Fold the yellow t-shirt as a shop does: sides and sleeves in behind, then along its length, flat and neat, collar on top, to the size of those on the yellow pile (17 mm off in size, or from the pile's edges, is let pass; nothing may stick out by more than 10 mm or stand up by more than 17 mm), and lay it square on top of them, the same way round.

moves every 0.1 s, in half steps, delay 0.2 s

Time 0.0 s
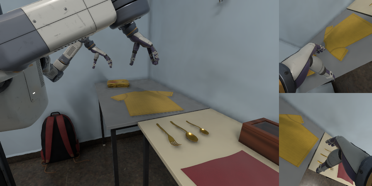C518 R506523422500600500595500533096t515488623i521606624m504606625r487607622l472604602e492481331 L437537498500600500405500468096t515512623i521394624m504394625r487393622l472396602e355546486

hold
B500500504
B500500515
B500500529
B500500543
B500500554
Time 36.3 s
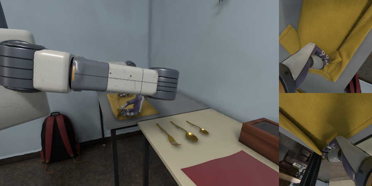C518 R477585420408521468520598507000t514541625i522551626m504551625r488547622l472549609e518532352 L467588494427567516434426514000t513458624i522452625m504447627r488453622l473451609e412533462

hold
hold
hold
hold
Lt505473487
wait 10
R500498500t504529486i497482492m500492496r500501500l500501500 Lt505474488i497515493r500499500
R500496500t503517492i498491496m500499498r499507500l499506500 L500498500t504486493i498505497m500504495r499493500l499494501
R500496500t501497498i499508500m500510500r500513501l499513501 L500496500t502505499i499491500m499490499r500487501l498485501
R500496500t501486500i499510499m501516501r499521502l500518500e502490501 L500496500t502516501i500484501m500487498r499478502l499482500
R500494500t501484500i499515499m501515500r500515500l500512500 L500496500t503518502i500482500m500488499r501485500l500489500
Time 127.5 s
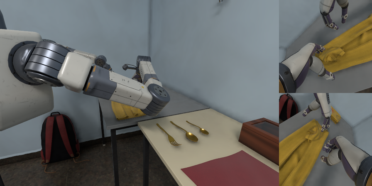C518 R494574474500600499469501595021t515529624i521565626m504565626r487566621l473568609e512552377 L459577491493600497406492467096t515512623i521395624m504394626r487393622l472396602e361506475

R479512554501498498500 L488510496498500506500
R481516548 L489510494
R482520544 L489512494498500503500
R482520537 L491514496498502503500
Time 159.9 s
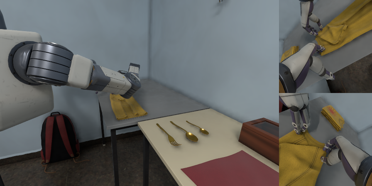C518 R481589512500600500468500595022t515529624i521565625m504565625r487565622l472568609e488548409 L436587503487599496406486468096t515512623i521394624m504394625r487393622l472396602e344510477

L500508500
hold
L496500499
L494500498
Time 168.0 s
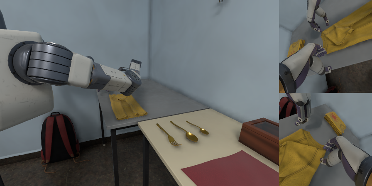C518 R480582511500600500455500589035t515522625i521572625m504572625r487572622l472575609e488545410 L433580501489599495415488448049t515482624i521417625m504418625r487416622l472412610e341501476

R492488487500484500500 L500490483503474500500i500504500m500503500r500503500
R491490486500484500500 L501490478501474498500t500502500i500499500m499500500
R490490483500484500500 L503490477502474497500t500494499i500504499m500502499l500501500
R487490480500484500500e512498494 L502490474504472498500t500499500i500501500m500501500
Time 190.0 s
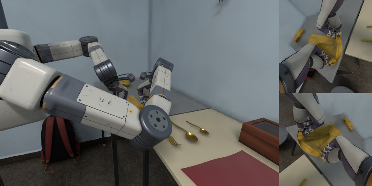C518 R507575420500600500435500576000t515536625i521551626m502552626r487547622l472549609e508557331 L480575408500600500467500406000t513460625i522449626m503450625r487453621l472451609e433504453

R514488481 L506488479e510514487
R515486476 L505486476e511518486
R517486475 L506486472e512518484
R517486470 L509486469e515502474
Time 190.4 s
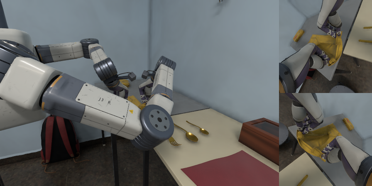C518 R510573416500600500435500576000t515536625i521551626m502552626r487547622l472549609e509555327 L482573404500600500467500406000t513460625i522449626m503450625r487453621l472451609e435508451

R520488467 L508486466e516496469
R518486463 L512486461e517494465
R517482460 L515484461e517496465
R515482464 L513482462e514494468
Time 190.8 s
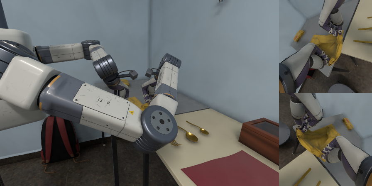C518 R514570409500600500435500576000t515536625i521551626m502552626r487547622l472549609e510554322 L483570397500600500467500406000t513460625i522449626m503450625r487453621l472451609e439508444

R512478471 L510478470
R505472486 L505470486
R499464502 L499464502
R491460518497498500500 L494462518
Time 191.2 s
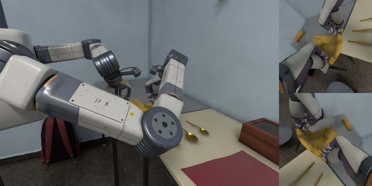C518 R517565402500600500435500576000t515536625i521551626m502552626r487547622l472549609e511552318 L486565390500600500467500406000t513460625i522449626m503450625r487453621l472451609e441506439

R489462527 L491462528497500500500e481464528
R489468534497500498500 L489466534e476454532
R487472538497500498500 L487472538496500499500e473462535
R487478538496500499500 L487478538
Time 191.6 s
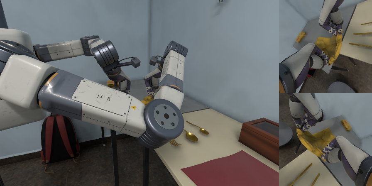C518 R515557406500600499434501575000t515536625i521551626m502552626r487547622l472549609e512547325 L485557394500600499467499406000t513460625i522449626m503450625r487453621l472451609e437499444

R487484540496500499500 L487484540496500499500
R487488540497500498500 L487488540e470480540
R487490540497500498500 L487490540496498499500e467462530
R485492539495500496500 L485492539494498498500e463460532
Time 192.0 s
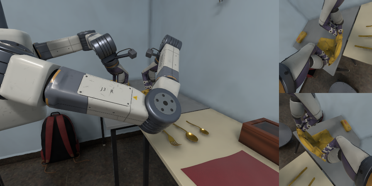C518 R513553413501600496434503575000t515536625i521551626m502552626r487547622l472549609e512545332 L482553401501600497467497406000t513460625i522449626m503450625r487453621l472451609e433496450

R487494538494500498500 L487494538494500498500e464480538
R487494538494500498500 L488496539494500498500e467498540
R488496536494500498500 L489496537492500497500e466504542
R489496534492500497500 L489496534492500497500e467502537
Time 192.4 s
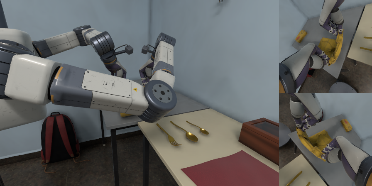C518 R510551423502600492434508575000t515536625i521551626m502551626r487547622l472549609e511540343 L479551411503600492467493406000t513460625i522449626m503450625r487453621l472451609e424489460

R489498532492500497500 L489498532494500498500
R490496530495500496500 L488498529496500499500
R491498526497502498500 L489498527494500498500
R492498524496502499500 L492498524494500498500
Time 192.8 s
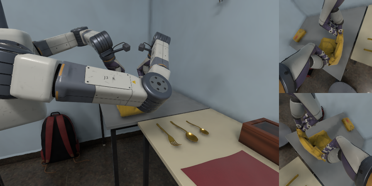C518 R508550429504599487434513574000t515536625i521551626m502551626r487547622l472549609e510538350 L477551417504599488467490406000t513460625i522449626m503450625r487453621l472451609e419490466

R492498521496500499500 L494498521
R496500512 L496498512
hold
hold
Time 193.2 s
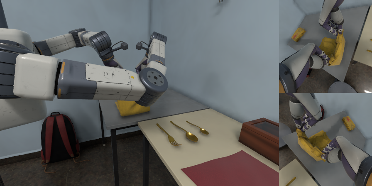C518 R506550434505599484435516574000t515536625i521551626m502551626r487547622l472549609e508535355 L475550422506599484467487407000t513460625i522449626m503450625r487453621l472451609e413491471

hold
hold
hold
hold
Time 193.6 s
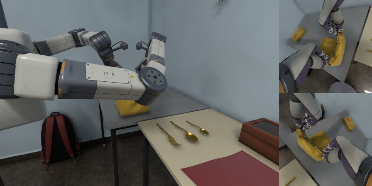C518 R506550435505599484435516574000t515536625i521551626m502551626r487547622l472549609e508535356 L475550422505599484467487406000t513460625i522449626m503450625r487453621l472451609e413491471

R502500497 L504500498 B500500502
R505500494 L505500496498502499500 B500500503
R506500492500502500500 L505500494 B500500505
R507500490500504500500 L506500492500502500500 B500500506
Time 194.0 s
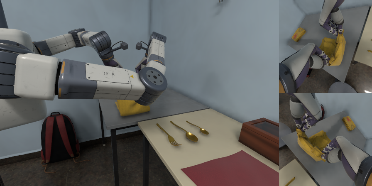C518 R506550435506599484435516574000t515536625i521551626m502551626r487547622l472549609e508535356 L475550422506599484467487406000t513460625i522449626m503450625r487453621l472451609e413491471

R510500487500504500500 L508500489500504500500 B500500508
R510500483500504500500 L510500487500504500500 B500500509
R513500480500504500500 L511500486500504500500 B500500511
R514500478500504500500 L512500484500506500500 B500500512
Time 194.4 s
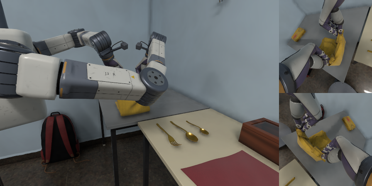C518 R506550435505599484435516574000t515536625i521551626m502551626r487547622l472549609e509535356 L475550422506598484467487407000t513460625i522449626m503450625r487453621l472451609e412491471

R515500476500506500500 L513500482500506500500 B500500513
R518500473500506500500 L514500481500506500500 B500500515
R519498472500506500500 L515500476500506500500 B500500516
R520500470498508499500 L515500476500508500500 B500500517
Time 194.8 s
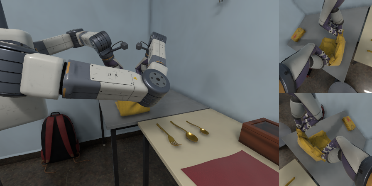C518 R506550434505599484435516575000t515536625i521551626m502551626r487547622l472549609e511537356 L475550422506599484467486407000t513460625i522449626m503450625r487453621l472451609e410492469

R520500467497508500500 L518500476500508500500 B500500518
R522500464499508502500 L519500474500508500500e519494482 B500500519
R524500465500508500500 L521500473500508500500 B500500520
R525500464500508500500 L521500473500508500500 B500500521
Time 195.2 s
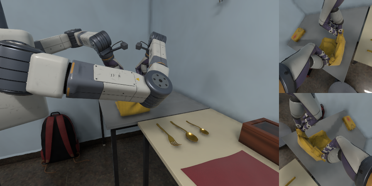C518 R506550434505598483435516574000t515536625i521551626m502551626r487547622l472549609e513538357 L475550422505599484467486407000t513460625i522449626m503450625r487453621l472451609e408491467

R525500461500508500500 L522500471500510500500 B500500522
R526500459500510500500 L522500471500510500500 B500500523
R529500459500510500500 L523500470498508499500 B500500523
R527500458500510500500e515500454 L523500467498510499500 B500500523
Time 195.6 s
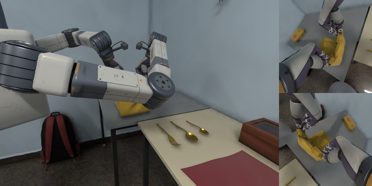C518 R506550434505598483435516574000t515536625i521551626m502551626r487547622l472549609e515539357 L475550422505599484467486407000t513460625i522449626m503450625r487453621l472451609e406491465

R527500458500510500500 L524500468500510500500 B500500523
R527500458500510500500 L523500467500510500500 B500500524
R528500456500510500500 L524500468500510500500 B500500525
R527500458500510500500 L524500468500510500500 B500500524
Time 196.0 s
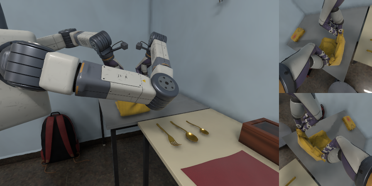C518 R506550434506598484435516575000t515536625i521551626m502551626r487547622l472549609e518540357 L475550422505598483467486407000t513460625i522449626m503450625r487453621l472451609e403492462

R527500458500510500500 L523500467500510500500e521494478 B500500524
R528500456500510500500 L523500467500510500500 B500500524
R528500456500510500500 L524500468500510500500 B500500524
R527500458499510502500 L524500468500510500500 B500500523
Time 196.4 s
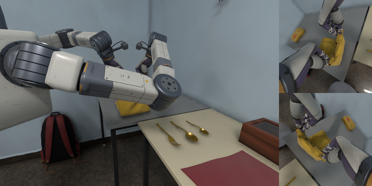C518 R506550434506599484435516575000t515536625i521551626m502551626r487547622l472549609e521541357 L475550422505598484467486407000t513460625i522449626m503450625r487453621l472451609e399492458

R525500461499508502500 L522500471500508500500 B500500522
R526500462498508499500 L520500470500508500500 B500500522
R526500462498510499500 L520500470500510500500 B500500522
R523498463500510500500 L521500473498510499500 B500500521
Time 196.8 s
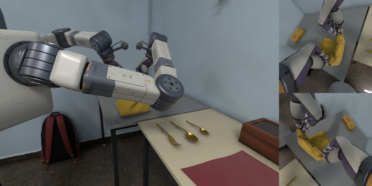C518 R506550434505599484435516575000t515536625i521551626m502551626r487547622l472549609e522541357 L475550422505599484467486407000t513460625i522449626m503450625r487453621l472451609e398492456

R522500464500508500500 L521500473498508499500 B500500520
R523500467500508500500 L519500474501508498500 B500500519
R521502468500508500500 L518500476501508498500 B500500518
R520500470500506500500 L516498479500506500500 B500500517
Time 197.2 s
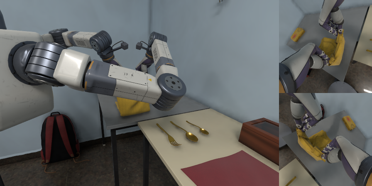C518 R506550434506598483435516575000t515536625i521551626m502551626r487547622l472549609e524540356 L475550422505598483466486407000t513460625i522449626m503450625r487453621l472451609e395493452

R519500472500506500500 L516498479500506500500 B500500516
R517500475500506500500 L514500481500506500500 B500500514
R515500476500506500500 L513500482500506500500 B500500513
R513500480500504500500 L512500484 B500500512
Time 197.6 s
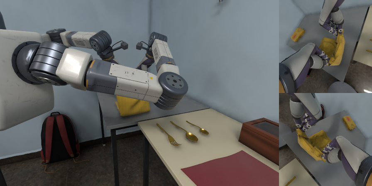C518 R506550434506598483435516575000t515536625i521551626m502551626r487547622l472549609e525538355 L475550422506598484466486407000t513460625i522449626m503450625r487453621l472451609e393494450

R512500481500504500500 L510500487500504500500 B500500511
R509500484500504500500 L508500489500504500500 B500500509
R510500487 L507500490e506494492 B500500507
R507500490500502500500 L506500492500502500500 B500500505
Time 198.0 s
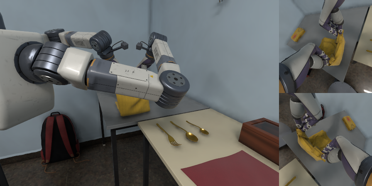C518 R506550434506598484435516575000t515536625i521551626m502551626r487547622l472549609e526537355 L475550422505598484466486407000t513460625i522449626m503450625r487453621l472451609e392494449

R506498492 L505500494 B500500504
R504500495500502500500 L502500497500502500500 B500500503
R501500498
L500500500
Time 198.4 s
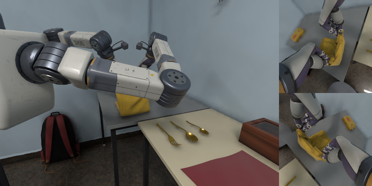C518 R506550434506598484435516574000t515536625i521551626m502551626r487547622l472549609e526536354 L476550422506598484467486407000t513460625i522449626m503450625r487453621l472451609e392493448

hold
hold
hold
R499504512496498499500 L499502512496500499500
R497506523490498497500 L496506525490498497500
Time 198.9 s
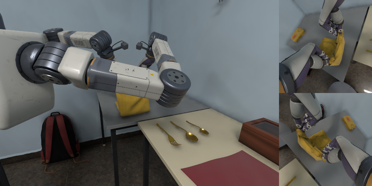C518 R506550434505598484436516575000t515536625i521551626m502551626r487547622l472549609e526536354 L476550422506598484466486407000t513460625i522449626m503450625r487453621l472451609e392493448

R495508534486498495500 L495508534486498495500
R494508538485500494500 L494510538485500494500
R495510539483500492500e490494563 L493512540482500494500
R494512541482500494500e490486560 L493512540480500493500
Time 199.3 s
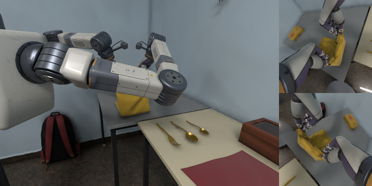C518 R506551439508597476435523572000t515536625i521551626m502551626r487547622l472549609e524538366 L475551427508597476467480408000t513460625i522449626m503450625r487453621l472451609e387497453

R495514544480500493500e489478562 L493514542480500493500
R493518545479500492500e485476566 L492518547480500493500
R492522547480500493500e483476562 L492522547480500493500
R492526544480500493500e481476558 L491526546480500493500
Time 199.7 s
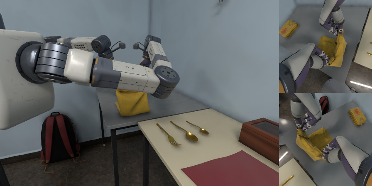C518 R505554446512593464436535569000t515536625i521551626m502551626r487547622l472549609e522535376 L474554434512593464465470411000t513460625i522449626m503450625r487453621l472451609e381502458

R493528542480500493500e477478560 L492530544480500493500
R491530541482500494500e475480556 L493532542480500493500
R491534541483500492500e473480552 L493536540480498493500
R493538540483500492500e469484554 L491538538480498493500
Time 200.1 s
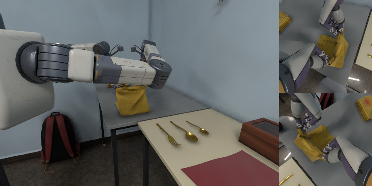C518 R503559456517584449439550561000t515536625i521551626m502551626r487547622l472549609e517529392 L472560444517585450463458417000t513460625i522449626m503450625r487453621l472451609e371513465

R492538537482500494500e463492555 L491538536482500494500
R493536532484500495500 L493536532484500495500
R494536528486498495500 L493536530485500496500
R493534525489498494500 L493534525486500495500
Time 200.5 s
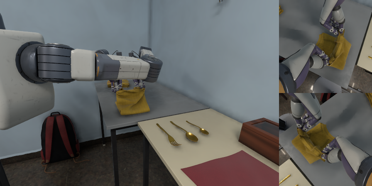C518 R502566463520576439441560555000t515536625i521551626m502551626r487547622l472549609e511527401 L471566451521577439461450423000t513460625i522449626m503450625r487453621l472451609e367521466

R492532524489500494500 L493532522489500494500
R493530522491500496500 L494530521491500496500
R494526518492500497500 L496526519492500497500
R496522515494500498500 L496522515494500498500
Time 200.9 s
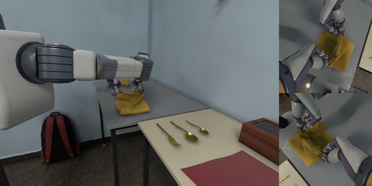C518 R500574469523569431444567548000t515536625i521551626m502551626r487547622l472549609e500528413 L469574457524569432459443429000t513460625i522449626m503450625r487453621l472451609e363530466

R498512509497500498500 L497514508496498499500
hold
L500498500500500500500
hold
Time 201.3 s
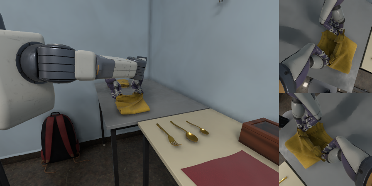C518 R500578472524565428445570545000t515536625i521551626m502551626r487547622l472549609e496529417 L468578460525565429459441431000t513460625i522449626m503450625r487453621l472451609e363533466

hold
hold
hold
R499504502 L499504504
R498508506 L498508509498500499500
